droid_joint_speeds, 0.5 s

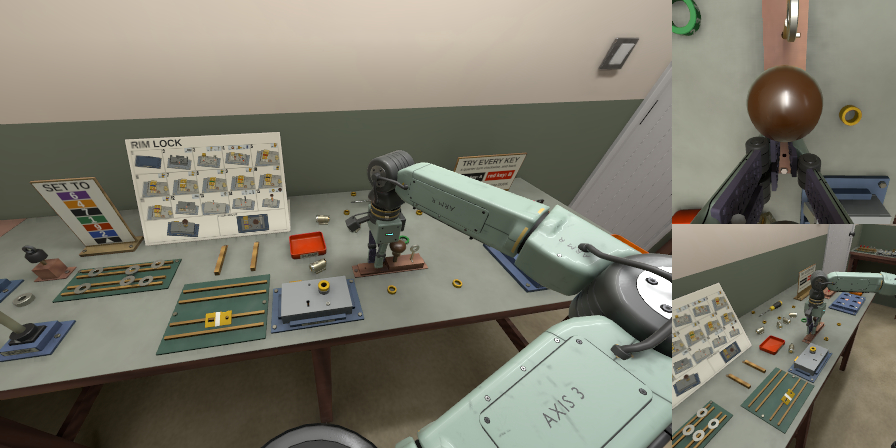R joints 80 108 -85 108 -72 89 -61, 651 -190 38, 0 0 -100, -100 0 0, 8. Torso joints 548. Base. Camera 241 -14 490, 78 -13 -61, -16 -99 0

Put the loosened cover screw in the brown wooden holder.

[0.00, -0.01, -0.02, 0.01, -0.02, -0.02, 0.00, 0.96, 0.000, 0.000, 0.000, 0.000]
